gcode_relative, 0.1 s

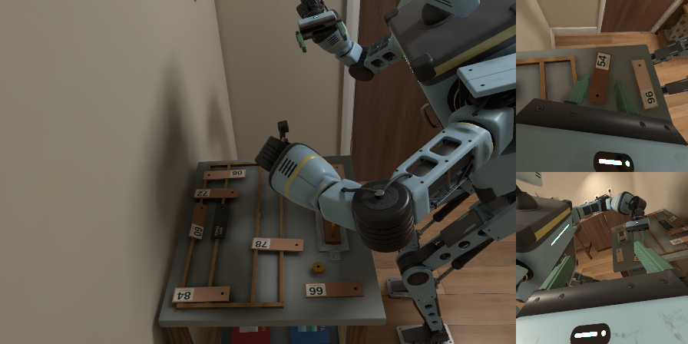R 370 -215 271, -14 98 -15, 98 11 -19, 110. L 463 90 48, -24 -67 -70, -94 34 0, 46. Base. Camera 467 990 754, 9 -78 -62, -100 -5 -9

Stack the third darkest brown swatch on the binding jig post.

T2 G91 G1 X0.0 Y0.0 Z-2.3
